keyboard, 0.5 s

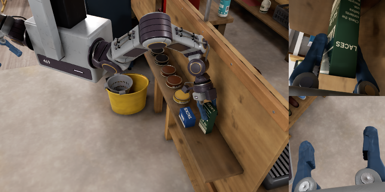R -455 469 687, 60 72 -35, -41 -11 -91, 72. L 232 652 602, 26 83 -49, 88 0 47, 27. Base. Camera 738, 0 68 73, 100 0 0

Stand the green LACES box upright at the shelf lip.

L> a1 r12 s14 x8
